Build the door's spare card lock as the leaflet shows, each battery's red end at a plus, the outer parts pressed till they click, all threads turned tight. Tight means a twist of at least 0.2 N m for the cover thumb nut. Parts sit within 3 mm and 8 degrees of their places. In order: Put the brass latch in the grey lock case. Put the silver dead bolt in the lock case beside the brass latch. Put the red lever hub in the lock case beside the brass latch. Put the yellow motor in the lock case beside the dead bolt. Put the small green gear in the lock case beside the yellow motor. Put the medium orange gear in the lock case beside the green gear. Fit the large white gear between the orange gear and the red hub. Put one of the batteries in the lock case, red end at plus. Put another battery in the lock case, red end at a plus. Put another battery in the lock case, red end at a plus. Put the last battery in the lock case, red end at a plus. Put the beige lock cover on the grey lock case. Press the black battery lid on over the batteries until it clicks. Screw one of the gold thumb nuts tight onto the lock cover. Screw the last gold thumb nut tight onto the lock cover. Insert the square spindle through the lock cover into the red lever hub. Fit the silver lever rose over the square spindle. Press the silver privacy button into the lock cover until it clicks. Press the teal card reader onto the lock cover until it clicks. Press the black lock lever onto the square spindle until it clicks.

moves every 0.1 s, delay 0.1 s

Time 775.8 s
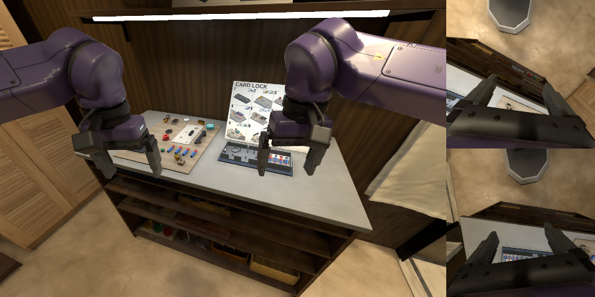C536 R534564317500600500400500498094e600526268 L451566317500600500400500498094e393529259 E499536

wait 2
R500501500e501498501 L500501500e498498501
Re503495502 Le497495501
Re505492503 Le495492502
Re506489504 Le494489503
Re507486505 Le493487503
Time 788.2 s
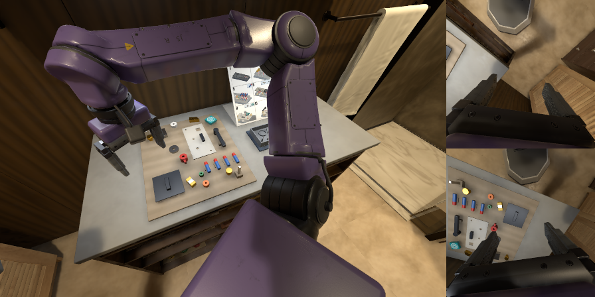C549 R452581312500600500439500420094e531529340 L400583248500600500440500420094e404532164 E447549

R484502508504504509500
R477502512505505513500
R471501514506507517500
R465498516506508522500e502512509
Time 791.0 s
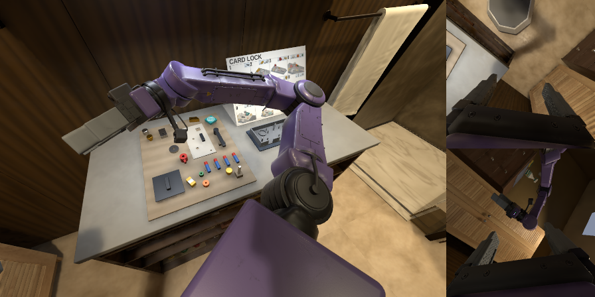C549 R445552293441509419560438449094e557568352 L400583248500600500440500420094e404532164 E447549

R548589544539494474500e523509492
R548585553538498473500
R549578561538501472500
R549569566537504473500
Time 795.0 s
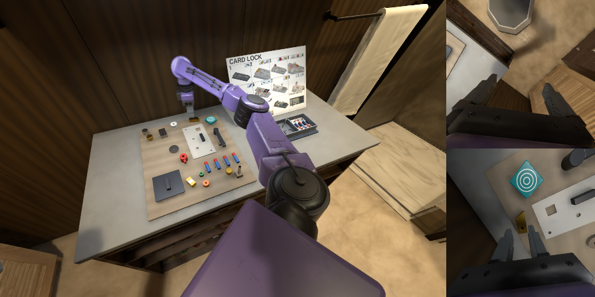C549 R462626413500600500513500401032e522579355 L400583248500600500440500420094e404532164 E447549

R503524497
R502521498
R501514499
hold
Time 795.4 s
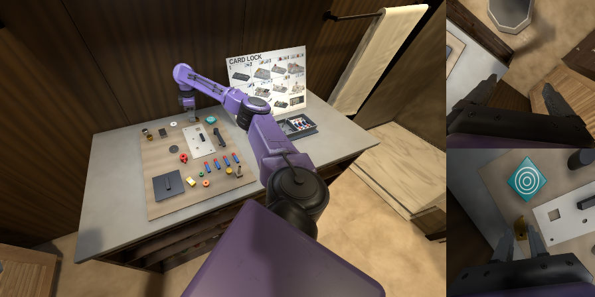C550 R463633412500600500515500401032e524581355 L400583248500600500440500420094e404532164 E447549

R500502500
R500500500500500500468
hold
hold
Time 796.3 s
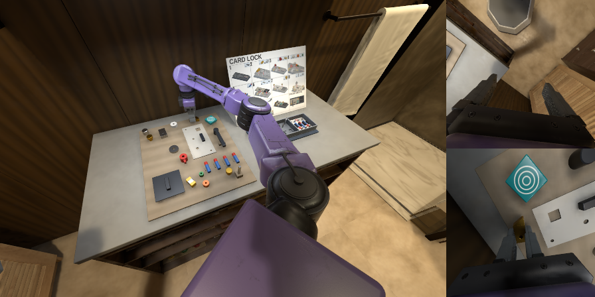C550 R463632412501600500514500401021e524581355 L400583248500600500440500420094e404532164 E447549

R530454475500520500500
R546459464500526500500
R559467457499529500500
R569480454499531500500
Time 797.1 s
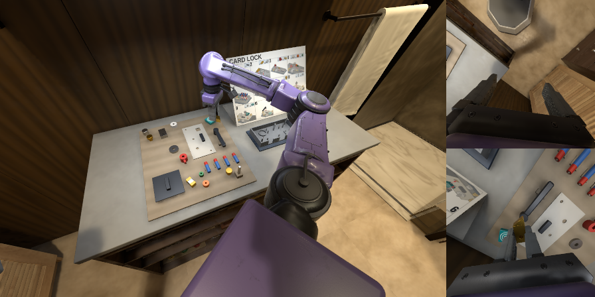C550 R497615390500600501457501410021e568573347 L400583248500600500440500420094e404532164 E447549

R582500468499532500500e568494448
R584501473499532499500e562490443
R585503477499532499500e555491440
R585507482499532499500
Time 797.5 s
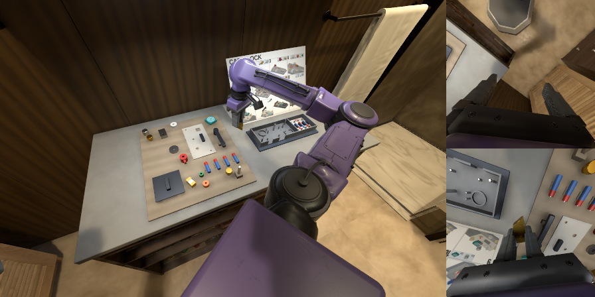C549 R522615381500600501429500430021e589571330 L400583248500600500440500420094e403532164 E447549

R582512486499532500500
R572520491499529500500
R558525494499525500500
R537521497500517499500
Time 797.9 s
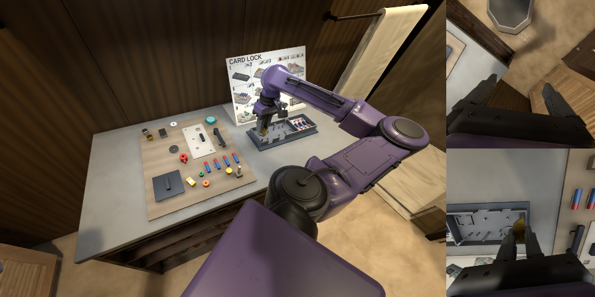C549 R545620377500600500410500456021e599570313 L400583248500600500440500420094e403532164 E447549

hold
hold
hold
hold
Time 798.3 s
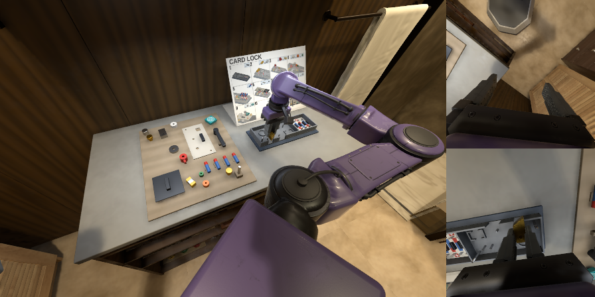C549 R550623377501600500407501463021e601571310 L400583248500600500440500420094e404532164 E447549

hold
R499502500498501505500
R498504499496502509500
R498507499496502509500
R499508499
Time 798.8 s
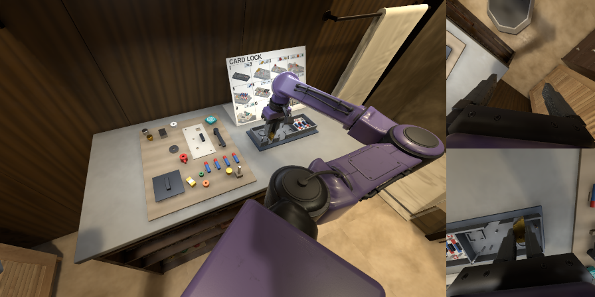C549 R550624377495600498407495464021e601572309 L400583248500600500440500420094e404532164 E447549

R500508499
R500505500
R502503501
R504503502
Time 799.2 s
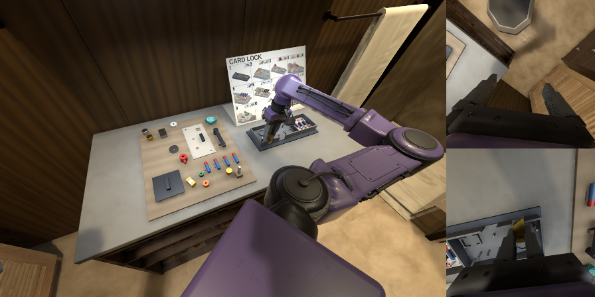C549 R550626377492600496407491465021e601572309 L400583248500600500440500420094e403532164 E447549

R504504502501500498500
R503505502502500495500
R501510501503500493500
R500513500503500493500
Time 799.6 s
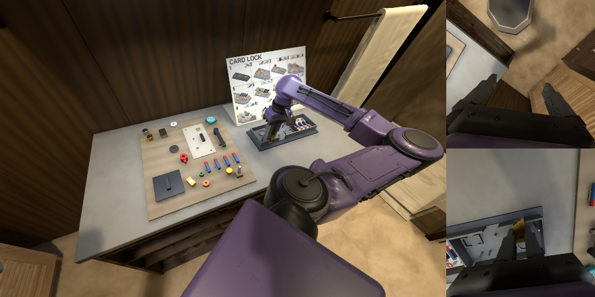C549 R551627377494600497407494465021e601572310 L400583248500600500440500420094e403532164 E447549

R499515499503500495500
R498514498
R498512499
R499506500
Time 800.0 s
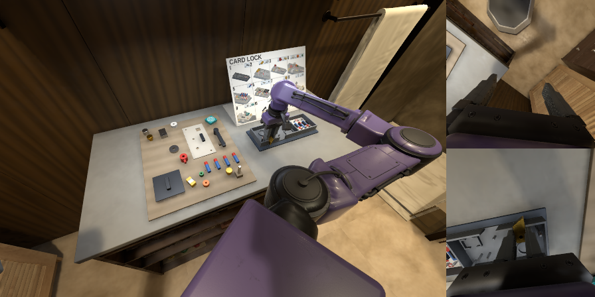C549 R550632377500600500406500465021e601572310 L400583248500600500440500420094e403532164 E447549

hold
R499502500500500500500
hold
hold
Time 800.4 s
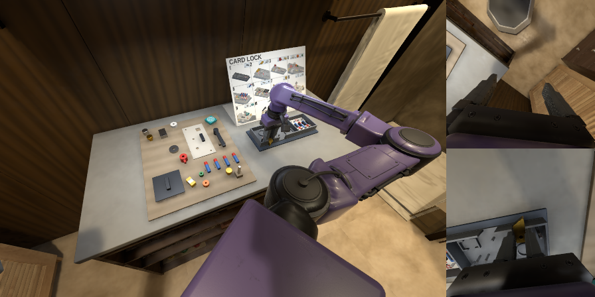C549 R550632377500600500406500465021e601572310 L400583248500600500440500420094e403532164 E447549

R499503500500500500510
R499503500500500500504
hold
hold
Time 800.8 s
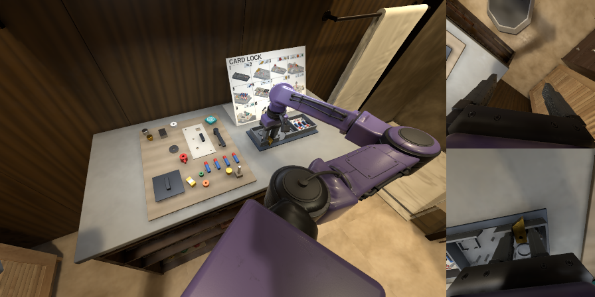C549 R550633377500600500406500465025e601572310 L400583248500600500440500420094e403532164 E447549

R500492499
R501479499
R499467500
R495461500
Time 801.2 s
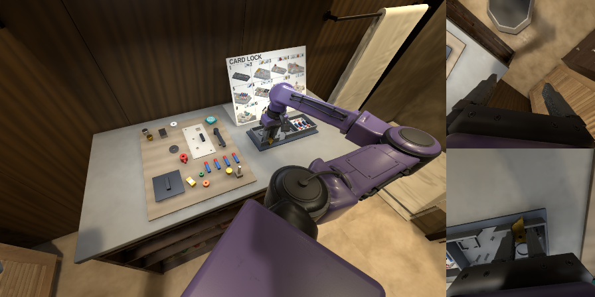C549 R550631377500600500406500465025e601572310 L400583248500600500440500420094e403532164 E447549

R481464501e494494513
R461473503499499500500
R440482505499498500515
R423490506
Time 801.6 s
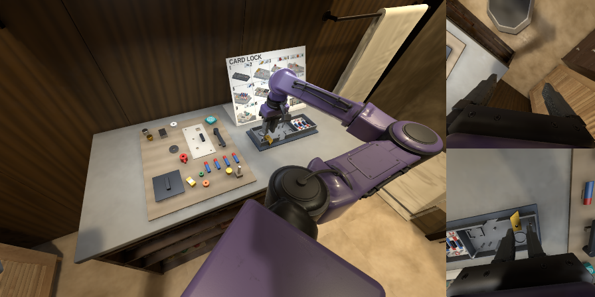C549 R546620377500600500406500465025e600569313 L400583248500600500440500420094e403532164 E447549

R414495506500498500500
R409497506500498500500
R408499506501497500500
R408500506
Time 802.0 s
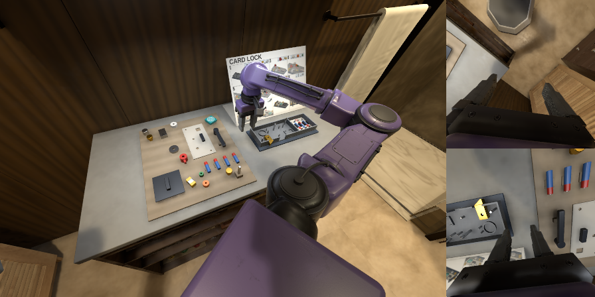C550 R522617379500600500407500463040e589569330 L400583248500600500440500420094e404532164 E447549

R407500506501497501500
R407500506
R407499506500497501500
R407500506
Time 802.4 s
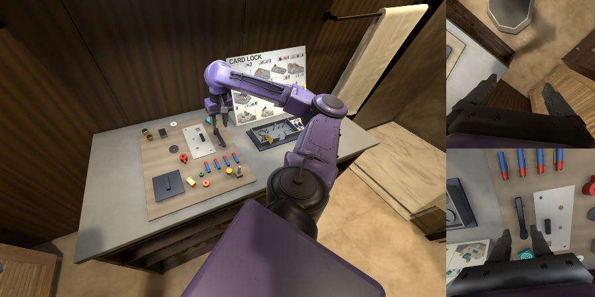C550 R490617382500600500408500460040e562575350 L400583248500600500440500420094e404532164 E447549

R407500506501497500500e412509522
R408501506e409508514
R408504507501497501500e408506505
R409509506e409507495
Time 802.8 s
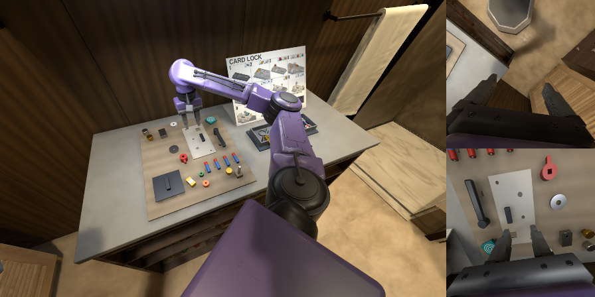C549 R465617383501600499409500457040e542577355 L400583248500600500440500420094e404532164 E447549

R417516506501498501500e414505488
R431525505501498501500e425508484
R451526504e448509484
R472519503
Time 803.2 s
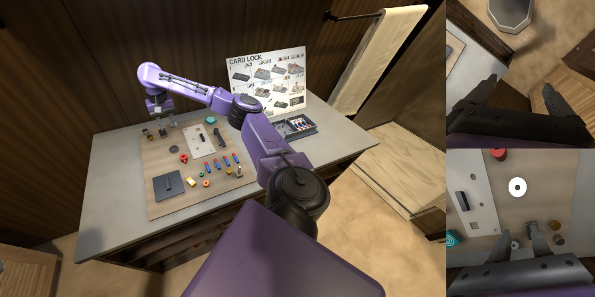C549 R438621385501600498410500456040e514579353 L400583248500600500440500420094e404532164 E447549

R488509502502499501500
hold
hold
hold
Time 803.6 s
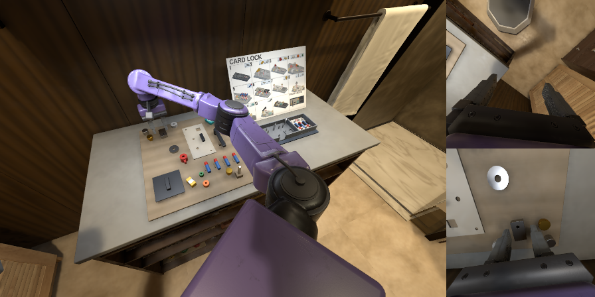C549 R431626386500600500411500454040e507581351 L400583248500600500440500420094e403532164 E447549

hold
hold
R503510501
R505519500
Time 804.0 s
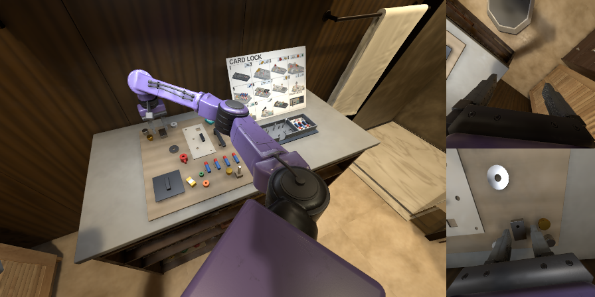C549 R431626386500600500411500454040e507581351 L400583248500600500440500420094e404532164 E447549

R505525500
R504522500
R502515500
hold
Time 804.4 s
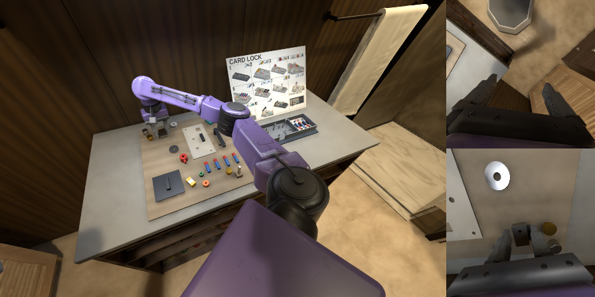C550 R432632386500600500411500454040e509583351 L400583248500600500440500420094e403532164 E447549

hold
R500500500500500500460
hold
hold
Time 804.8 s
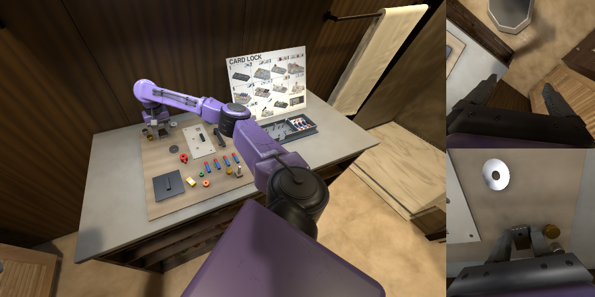C549 R433634386500600500411500454038e509584351 L400583248500600500440500420094e404532164 E447549

hold
R500497500500499500500
R503486500500495500500
R509472500500489500500e508492504
R523463499500478500500e524492508
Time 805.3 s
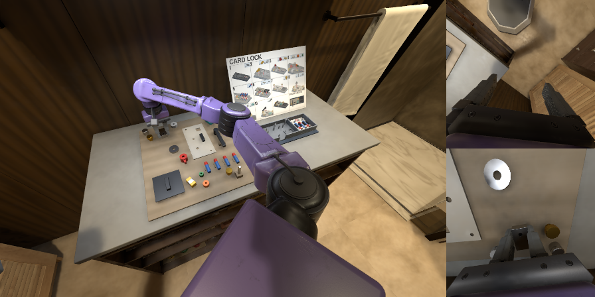C550 R433631386500600500413500451029e510582351 L400583248500600500440500420094e404532164 E447549

R538461499500469500500e539494511
R552467498500462500500
R561475499500459499500
R565483499499457499500
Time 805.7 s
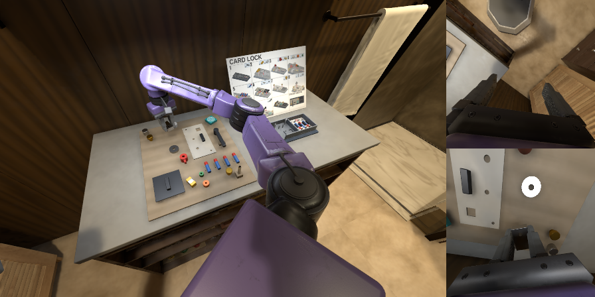C550 R446620386499600501435500424029e523581355 L400583248500600500440500420094e404532164 E447549

R567490498499457499500
R568494498499457499500e563500498
R568497498500457499500e564501493
R568499498500457499500
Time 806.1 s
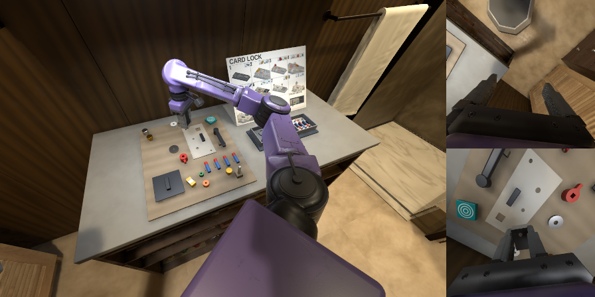C550 R467618385500600500476500403029e543580355 L400583248500600500440500420094e404532164 E447549

R568499498500457499500
R568500498500457499500
R568499498499457500500
R568499498499457500500
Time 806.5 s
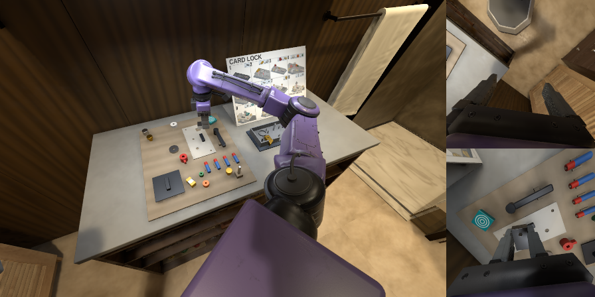C550 R487618385500600501521501402029e563577350 L400583248500600500440500420094e403532164 E447549

R568499498499457500500
R568500498500457500500
R568499498500457500500
R568499498500457500500
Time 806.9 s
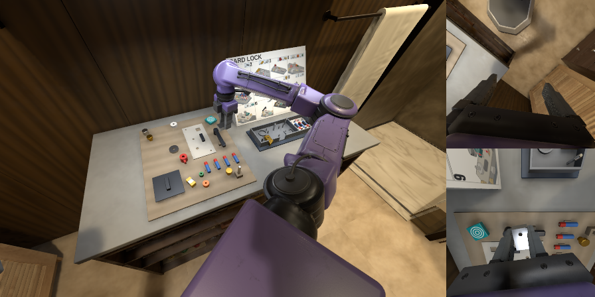C550 R506618384500600500558500419029e575571342 L400583248500600500440500420094e403532164 E447549

R567499498500457500500e539481459
R567499498500457499500e535486459
R567500498500457499500e531489459
R567500498500457499500
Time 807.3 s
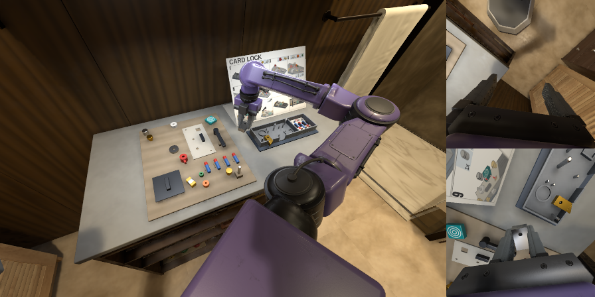C550 R529618383500600500591500458029e591565326 L400583248500600500440500420094e403532164 E447549

R567502498500458500500
R567504498500457500500
R566507498500458500500
R561514498499459500500
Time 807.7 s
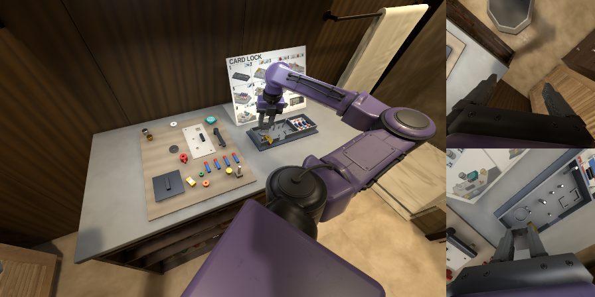C549 R547619383500600500600500496029e597565317 L400583248500600500440500420094e404532164 E447549

R553518498499462500500
R536516499500472499500
R520510499
hold
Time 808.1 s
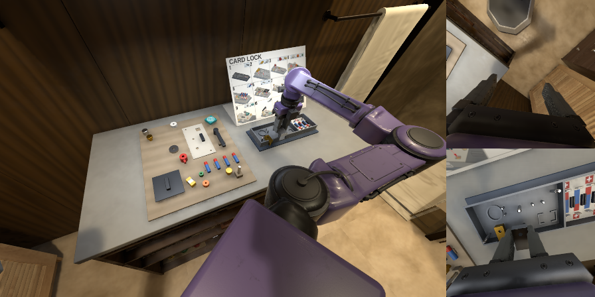C550 R563624383500600500594500535029e601571308 L400583248500600500440500420094e403532164 E447549

hold
hold
hold
R500500500498500504500
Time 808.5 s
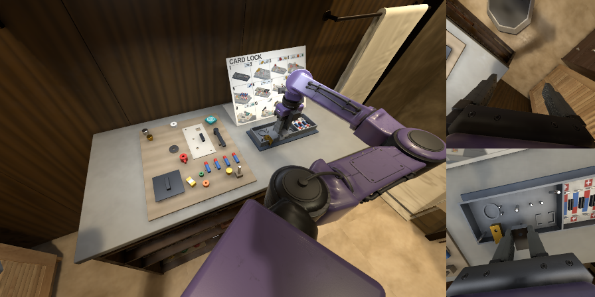C549 R564624382500600500593500536029e602571307 L400583248500600500440500420094e404532164 E447549

R500502500497500507500
R500505500497500507500
R501507500
R500506500499500502500
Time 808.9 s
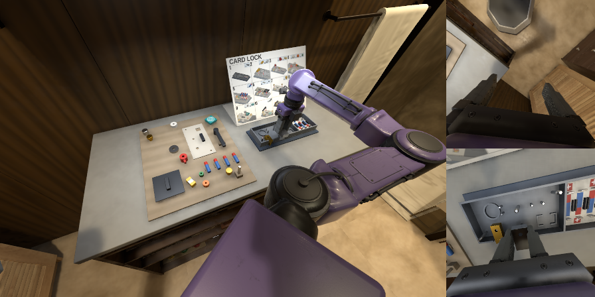C550 R564625383494600498593506536029e602572307 L400583248500600500440500420094e403532164 E447549

R501504500
R502502501
R504501502
R504502502501500498500
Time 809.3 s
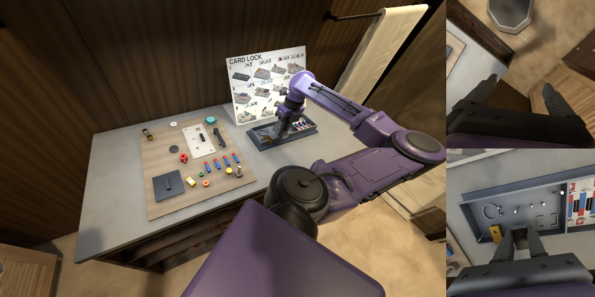C549 R565626383493600497593507536029e602573308 L400583248500600500440500420094e404532164 E447549

R503503501502500496500
R502507500502500494500
R501512500503500494500
R500516499502500495500
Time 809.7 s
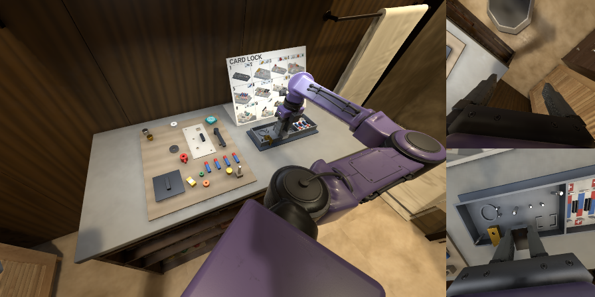C549 R565628383498600499593503536029e602573308 L400583248500600500440500420094e404532164 E447549

R499515499
R499510499
hold
hold
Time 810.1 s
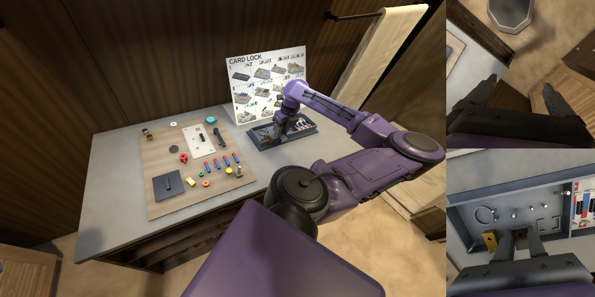C550 R564632383500600500593500536029e602573308 L400583248500600500440500420094e403532164 E447549

hold
R500501500500500500510
R500501500500500500504
hold
hold
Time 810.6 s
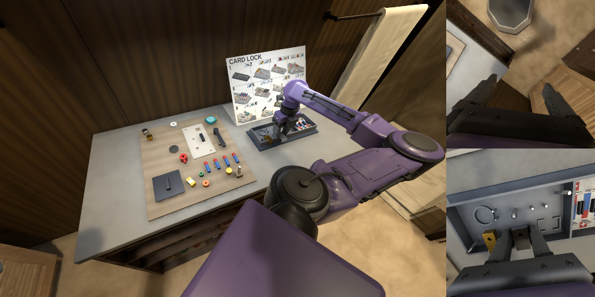C549 R564632383500600500593500536033e602573308 L400583248500600500440500420094e403532164 E447549

R500498500
R500487500
R498475499500501500500
R489470496500509500500
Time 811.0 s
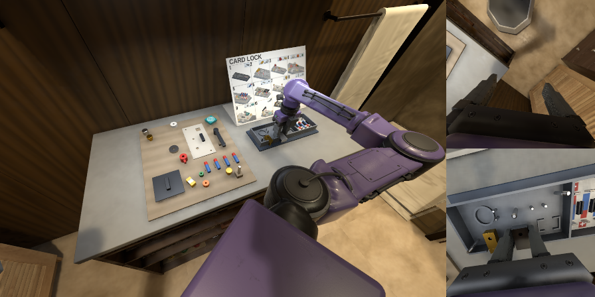C550 R564631383500600500593500536033e602573308 L400583248500600500440500420094e403532164 E447549

R478472493500518500500
R466479490500528500500
R458486488500535500507
R453492486500540500500
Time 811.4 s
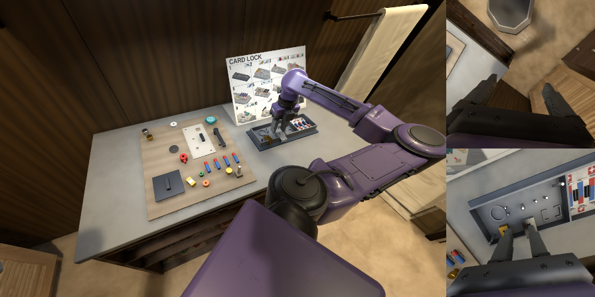C549 R556622380500600500599500513040e601567309 L400583248500600500440500420094e404532164 E447549

R451496485500542500500
R451498485500543501500
R451498485500542501500
R451499485500542501500
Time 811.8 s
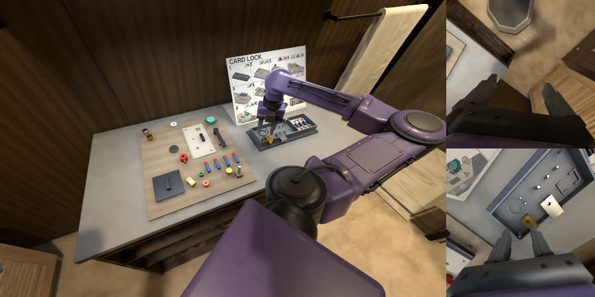C549 R541621376500600500595500469040e598562314 L400583248500600500440500420094e404532164 E447549

R451499485499542500500
R451500485499543500500
R451500485500543500500
R451500484500543500500
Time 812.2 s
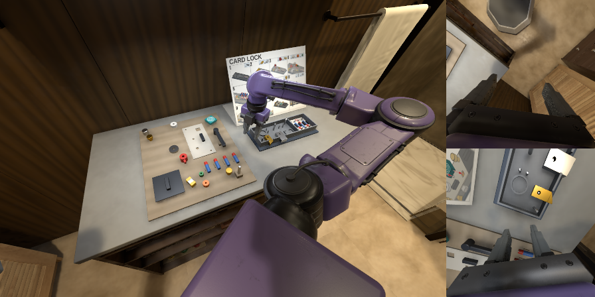C549 R526621371501600500572499430040e593560322 L400583248500600500440500420094e404532164 E447549

R451500485500543500500
R451500485500542501500
R451500485500542501500
R451500485500542501500e473521532
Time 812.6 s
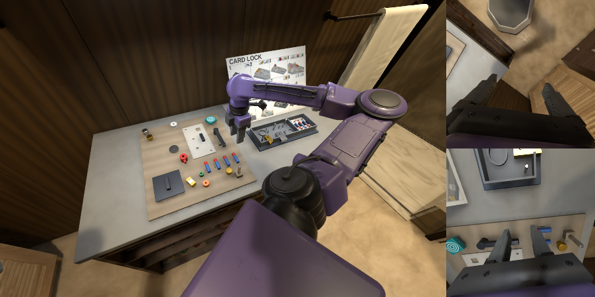C549 R513621367501600500539500408040e588561329 L400583248500600500440500420094e404532164 E447549

R451500485500543500500e471528533
R451500485500543500500
R451500485500543500500
R450500485500543500500
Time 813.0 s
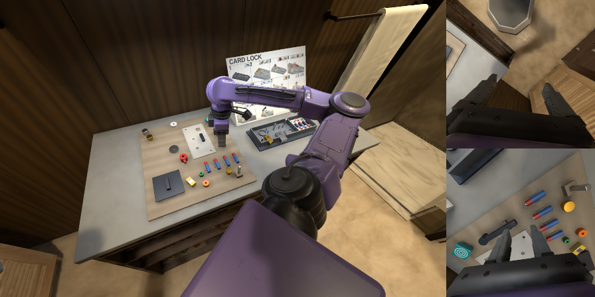C549 R495621362500600500489500401040e576570342 L400583248500600500440500420094e403532164 E447549

R450500485500543500500
R450501485500543500500
R451502485501543500500
R451503485501543500500
